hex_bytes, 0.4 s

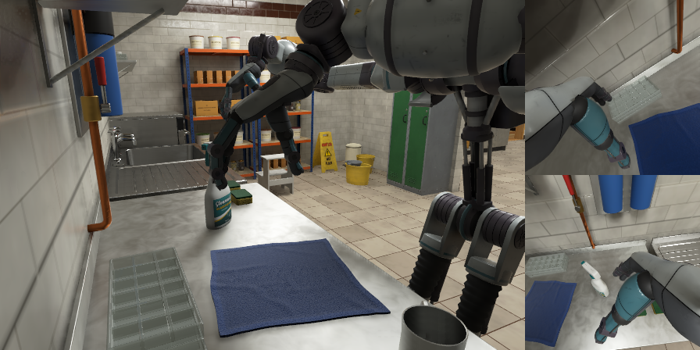R -52 72 1118, 25 82 -51, -96 28 -3, 119, tips 21 -14 152, 30 130 154, 6 130 155. L -8 140 552, 0 100 0, 93 0 38, 119, tips 22 14 152, 30 -130 154, 6 -130 154. Camera 425, -1 26 97, 100 2 0

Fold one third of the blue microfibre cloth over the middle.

A3D68D9678CF85F763000800800800800800800800800800800801800800800800000800800800800800800800800800
